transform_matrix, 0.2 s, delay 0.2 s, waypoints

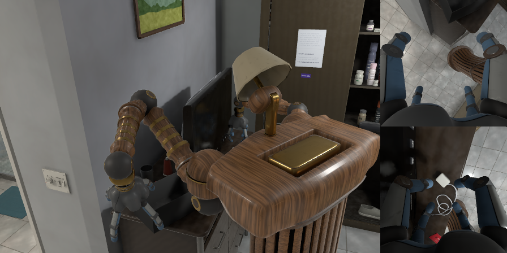R 799 -598 1198, 13 -7 -99, -99 5 -13, 78, tips 0 -49 179, 49 0 179, 0 49 179, -49 0 179. L 233 462 1480, 33 -23 -91, 32 -88 34, 195, tips 0 110 179, 110 0 179, 0 -110 179, -110 0 179. Camera -629 822 2220, 74 -53 -42, -60 -80 -4
right matrix: -0.057 -0.990 0.127 0.799 -0.997 0.049 -0.068 -0.598 0.061 -0.130 -0.990 1.198; gripper: 0.078; thumb: 0.000 -0.049 0.179; index: 0.049 0.000 0.179; middle: 0.000 0.049 0.179; ring: -0.049 0.000 0.179
left matrix: 0.886 0.325 0.332 0.233 0.410 -0.883 -0.230 0.462 0.218 0.340 -0.915 1.480; gripper: 0.195; thumb: 0.000 0.110 0.179; index: 0.110 0.000 0.179; middle: 0.000 -0.110 0.179; ring: -0.110 0.000 0.179

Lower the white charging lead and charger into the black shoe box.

right matrix: -0.057 -0.990 0.127 0.805 -0.997 0.049 -0.068 -0.601 0.061 -0.130 -0.990 1.161; gripper: 0.062; thumb: 0.000 -0.039 0.179; index: 0.040 0.000 0.179; middle: 0.000 0.040 0.179; ring: -0.040 0.000 0.179
left matrix: 0.885 0.325 0.332 0.233 0.410 -0.883 -0.230 0.461 0.219 0.340 -0.915 1.480
